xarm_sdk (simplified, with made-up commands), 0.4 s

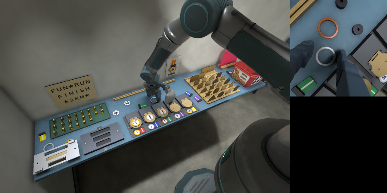R 618 -50 27, -4 -29 -96, -98 -19 10, 53. Base. Camera 195 440 733, 51 -46 -73, -67 -74 0
arm.set_servo_cartesian([618.2, -50.4, 27.2, 174.0, -15.9, -77.2])
arm.set_gripper_position(502)
base.move(0.0, 0.0, 0.0)

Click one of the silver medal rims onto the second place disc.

arm.set_servo_cartesian([619.2, -50.1, 15.4, 174.1, -15.9, -76.9])
